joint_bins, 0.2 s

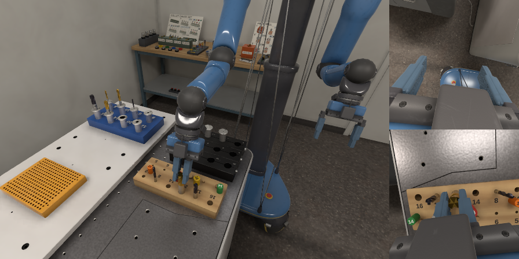R joints -5 35 60 0 -73 0, 721 -159 981, 38 3 -92, 9 -100 0, 19. L joints 6 -20 135 2 -93 -6, 377 240 1012, 37 0 -93, 1 -100 0, 94. Torso joints 808. Base. Camera 1068 40 1449, -73 -33 -60, -42 91 1

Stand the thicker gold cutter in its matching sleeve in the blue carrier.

128 127 140 128 118 128 0 128 128 128 128 128 128 255 128 128 128 128
